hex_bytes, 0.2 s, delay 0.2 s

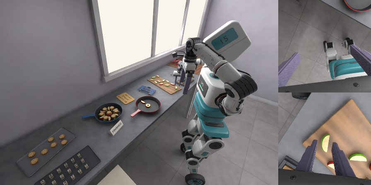R 455 783 1296, -1 100 0, -97 -1 24, 37. L 281 424 684, 0 100 0, 13 0 99, 128. Base. Camera 1718, 0 57 82, 100 0 0

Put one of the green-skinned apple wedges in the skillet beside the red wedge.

7F27FB89A800800800B5E800800800800800800000800800800
